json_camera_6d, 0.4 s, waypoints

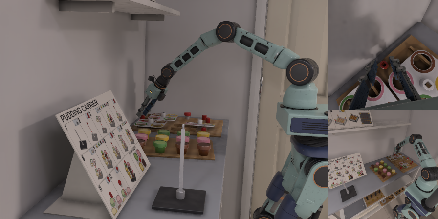R -110 15 1995, -48 72 50, 61 -13 78, 38. Base. Camera 474, 3 -98 -20
{"arm": {"position": [-0.110, 0.015, 1.995], "rotation": [-0.630, -0.677, 0.381, 0.612, -0.132, 0.780], "gripper": 0.038}, "base": [0.000, 0.000, 0.000]}

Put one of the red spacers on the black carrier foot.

{"arm": {"position": [-0.111, 0.018, 1.994], "rotation": [-0.635, -0.671, 0.383, 0.613, -0.135, 0.779], "gripper": 0.013}, "base": [0.000, 0.000, 0.000]}
